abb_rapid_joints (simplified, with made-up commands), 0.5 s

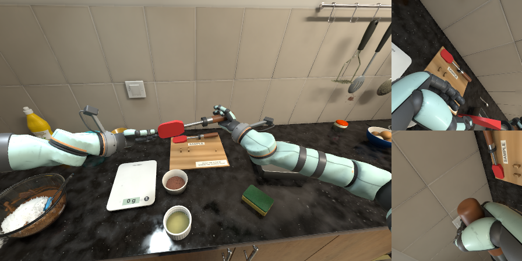R joints 53 61 -53 114 -20 -33 -75, 572 -128 332, 56 43 71, 64 32 -70, 0, tips 10 53 91, 18 34 60, 4 31 58. L joints 93 76 -95 121 31 -12 -154, 496 82 281, 20 -98 5, -69 -10 72, 19, tips 12 -24 104, 18 -55 105, 3 -55 105. Torso joints 329. Base. Head -6 33. Camera 107 -8 565, 80 -8 -59, -10 -100 1
T_ROB_R: MoveAbsJ [53.4,60.8,-53.4,114.0,-20.4,-32.7,-75.1], v10, fine, tool0;
T_ROB_R: g_MoveTo 0.0;
T_ROB_R: Set_thumb [9.7,52.9,90.6];
T_ROB_R: Set_index [17.9,33.9,60.4];
T_ROB_R: Set_middle [4.1,31.2,58.1];
T_ROB_L: MoveAbsJ [93.3,76.3,-95.5,121.4,30.8,-11.6,-154.5], v10, fine, tool0;
T_ROB_L: g_MoveTo 18.9;
T_ROB_L: Set_thumb [12.4,-23.7,104.2];
T_ROB_L: Set_index [17.6,-54.9,104.9];
T_ROB_L: Set_middle [3.5,-55.4,104.8];
Set_torso [329.3];
Set_base [0.0,0.0,0.0];
Set_head [-5.6,33.3];

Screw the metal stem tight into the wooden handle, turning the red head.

T_ROB_R: MoveAbsJ [53.8,60.8,-53.5,114.0,-19.9,-32.8,-75.1], v10, fine, tool0;
T_ROB_R: Set_thumb [12.8,75.0,70.9];
T_ROB_R: Set_index [16.8,32.6,55.0];
T_ROB_R: Set_middle [3.9,31.5,55.8];
T_ROB_L: MoveAbsJ [128.3,60.8,-139.6,103.5,18.8,41.0,-115.8], v400, fine, tool0;
T_ROB_L: g_MoveTo 19.1;
T_ROB_L: Set_thumb [12.8,-23.2,103.8];
T_ROB_L: Set_index [17.6,-55.3,105.0];
T_ROB_L: Set_middle [3.5,-55.3,104.8];
Set_base [-0.1,0.1,0.0];
Set_head [-5.5,33.2];
